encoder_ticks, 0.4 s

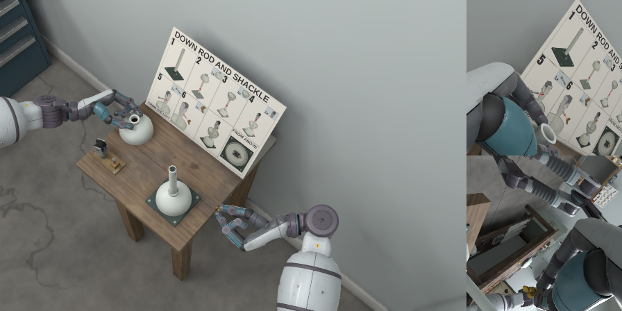R joints 71 41 -42 79 -45 106 -11, 670 -155 224, -2 100 -2, -94 -2 -34, 0, tips 22 48 153, 25 67 155, 9 56 78. L joints 65 56 -66 79 4 26 140, 799 271 69, 13 -97 -21, -99 -14 0, 15, tips 22 -34 153, 23 -83 155, 8 -54 93. Torso joints 466. Base. Camera 316 -287 1368, 40 16 -90, 57 -82 11
2860,2519,1565,2946,1536,3251,1921,0,22,48,153,25,67,155,9,56,78,2792,2688,1298,2946,2096,2341,3637,15,22,-34,153,23,-83,155,8,-54,93,466,0,0,2048

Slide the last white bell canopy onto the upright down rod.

2860,2519,1565,2947,1536,3251,1921,0,23,54,151,26,60,153,9,56,78,2796,2694,1297,2957,2094,2333,3638,0,23,-48,149,25,-69,151,9,-54,89,466,0,0,2048
